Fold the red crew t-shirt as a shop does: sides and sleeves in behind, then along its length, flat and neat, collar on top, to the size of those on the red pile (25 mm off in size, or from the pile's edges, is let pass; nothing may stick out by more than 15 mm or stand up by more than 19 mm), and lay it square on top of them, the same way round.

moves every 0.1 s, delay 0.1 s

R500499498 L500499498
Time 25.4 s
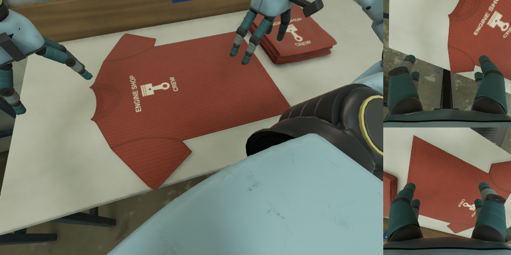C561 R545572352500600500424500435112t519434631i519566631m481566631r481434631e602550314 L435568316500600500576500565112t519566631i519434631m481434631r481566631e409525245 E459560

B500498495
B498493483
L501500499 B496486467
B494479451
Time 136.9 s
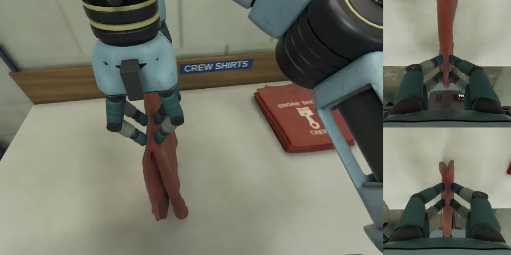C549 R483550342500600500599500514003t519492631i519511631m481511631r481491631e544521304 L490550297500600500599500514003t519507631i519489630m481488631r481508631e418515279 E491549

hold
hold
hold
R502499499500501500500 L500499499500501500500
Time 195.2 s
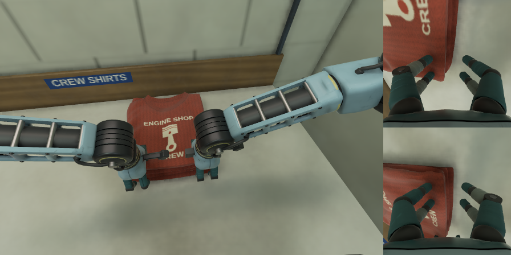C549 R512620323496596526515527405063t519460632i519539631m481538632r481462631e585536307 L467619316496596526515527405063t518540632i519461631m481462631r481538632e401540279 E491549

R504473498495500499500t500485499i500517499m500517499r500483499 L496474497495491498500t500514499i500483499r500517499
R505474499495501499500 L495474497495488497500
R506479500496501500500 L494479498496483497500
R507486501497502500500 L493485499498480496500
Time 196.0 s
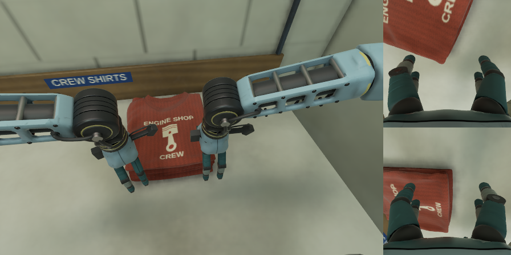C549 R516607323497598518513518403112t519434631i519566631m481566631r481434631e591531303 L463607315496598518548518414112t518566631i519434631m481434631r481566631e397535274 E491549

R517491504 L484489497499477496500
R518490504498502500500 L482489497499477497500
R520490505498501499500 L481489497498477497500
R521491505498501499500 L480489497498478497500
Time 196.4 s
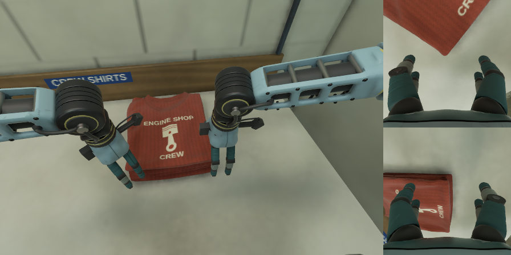C549 R522604325497599516511516402112t519434631i519566631m481566631r481434631e596531300 L458603315496599516570514430112t518566631i519434631m481434631r481566631e393535270 E491549

R521491506498502499500 L480490497498478497500e489497485
R521491506498502500500 L479490497499478497500
R522492506498502500500 L479491497499478497500
R522493505498501500500 L479492497499478497500
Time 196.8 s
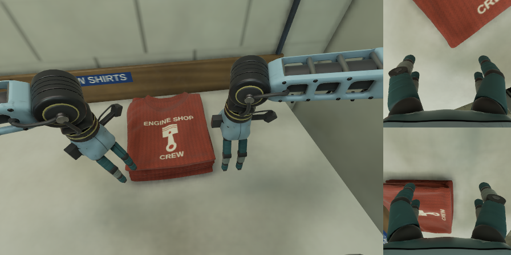C549 R529601327498599513509513401112t519434631i519566631m481566631r481434631e602532297 L450600314497599512587509451112t518566631i519434631m481434631r481566631e389535265 E491549

R521493505498501499500 L480493497499478497500
R520493505498502499500 L480493497499477497500
R519494506498502499500 L480494498499477497500
R518495505498502500500 L481495498498477497500
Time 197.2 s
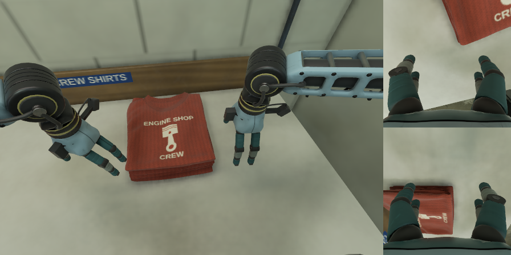C549 R536598329498599510508510401112t519434631i519566631m481566631r481434631e607533293 L443597313498599511597505476112t518566631i519434631m481434631r481566631e386536259 E491549

R517496505498502500500 L483497498498478497500
R516497504498502500500 L484498498499478498500
R514497504499502499500 L485499498499478499500
R514497504499503499500 L485499499499478499500
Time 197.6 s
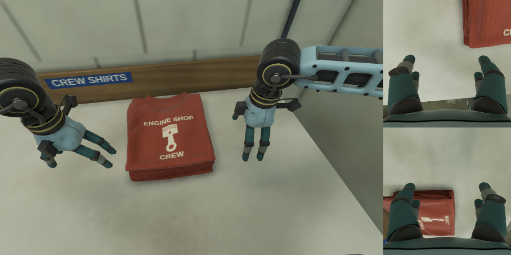C549 R542597331498600508505508400112t519434631i519566631m481566631r481434631e610535290 L437596313499600508600501503112t518566631i519434631m481434631r481566631e383537255 E491549

R513497505499503499500 L486498499499477499500e498499494
R513498505499503500500e504499495 L486498499499477499500e498498494
R513498505499502500500 L486498500499477499500
R514498504499503500500 L485499500499477499500
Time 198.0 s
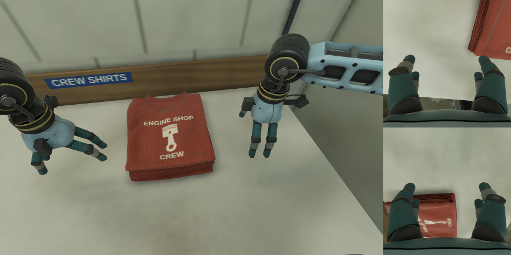C549 R547596333499600506502506400112t519434631i519566631m481566631r481434631e612535288 L432595313499600507596499530112t518566631i519434631m481434631r481566631e382537252 E491549

R513498504 L485499500499478499500
R513498505499503499500 L485499500499478500500
R513498505499503499500 L485498501499478500500
R513498505498503500500 L485499501499477500500
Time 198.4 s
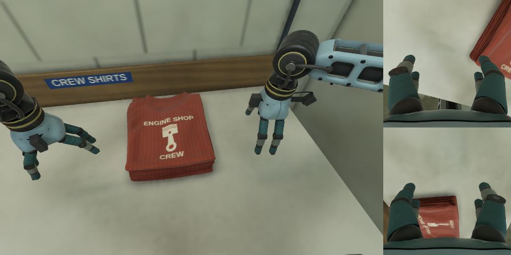C549 R552596335499600505499505400112t519434631i519566631m481566631r481434631e614535286 L427595313498600505584499554112t518566631i519434631m481434631r481566631e381538250 E491549

R513498505499503500500 L485499501499477499500
R512498505499502500500 L485499501500477499500
R512498506499502499500 L485499502500478499500
R512498506499502500500 L485499502499478499500
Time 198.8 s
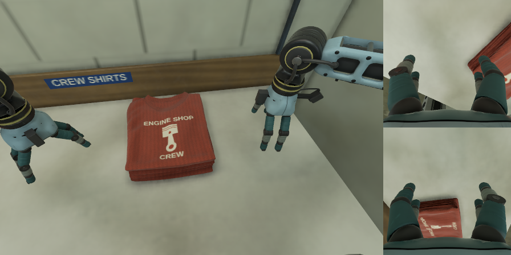C549 R556595337499600503496503400112t519434631i519566631m481566631r481434631e615536285 L421595314498600503566499575112t518566631i519434631m481434631r481566631e380539248 E491549

R512499506499503500500 L485499502499478499500
R512499506499503500500 L485499502499477499500
R512499505499503499500 L485499502499477499500e500499499
R512499505499503499500 L485499502499478499500e500496498
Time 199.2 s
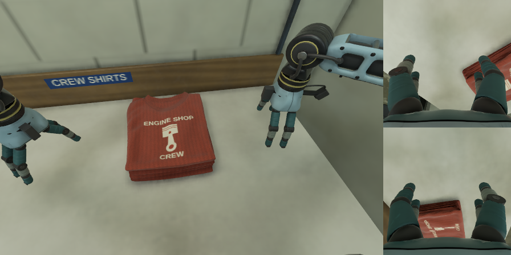C549 R560595339499600502493502400112t519434631i519566631m481566631r481434631e615537285 L416595315499600502544499590112t518566631i519434631m481434631r481566631e380540247 E491549

R511499504 L487499502499480500500e500498499
R509499504499502500500 L489499501500483500500
R507499503 L492500501500487500500
R505499502499501500500 L494500500500490500500
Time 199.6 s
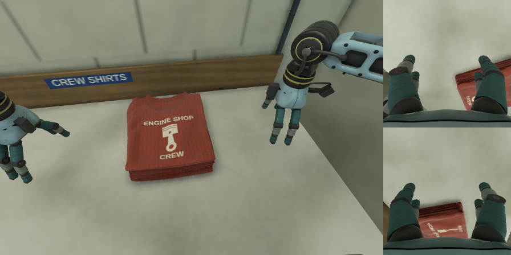C549 R564595341500600500490500400112t519434631i519566631m481566631r481434631e616537284 L412595316500600500520500598112t518566631i519434631m481434631r481566631e380539246 E491549

L496500500
hold
hold
hold
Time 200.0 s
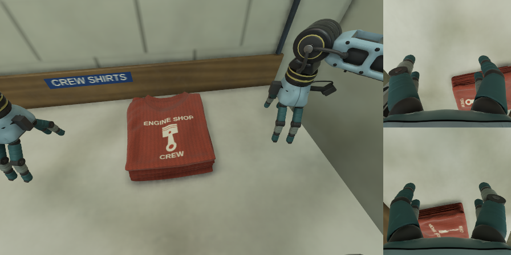C549 R565594342500600499489499401112t519434631i519566631m481566631r481434631e616537284 L410595316500600500511500599112t518566631i519434631m481434631r481566631e379540246 E491549

hold
hold
hold
hold
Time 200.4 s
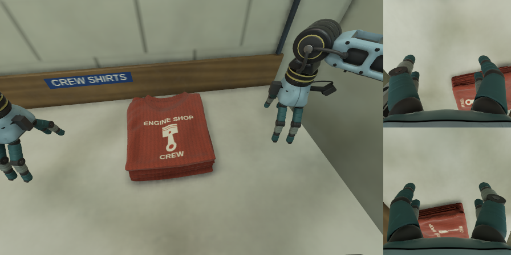C549 R565594342500600499489499401112t519434631i519566631m481566631r481434631e616537284 L410595316500600500511500599112t518566631i519434631m481434631r481566631e379540246 E491549

hold
hold
hold
hold
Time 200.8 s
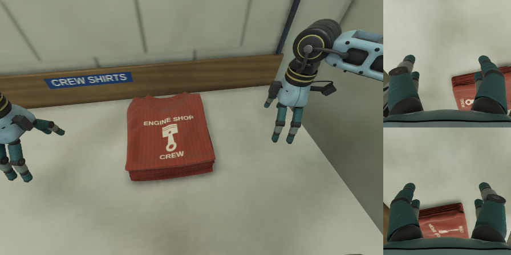C549 R565594342500600499489499401112t519434631i519566631m481566631r481434631e616537284 L410595316500600500511500599112t518566631i519434631m481434631r481566631e379540246 E491549

done
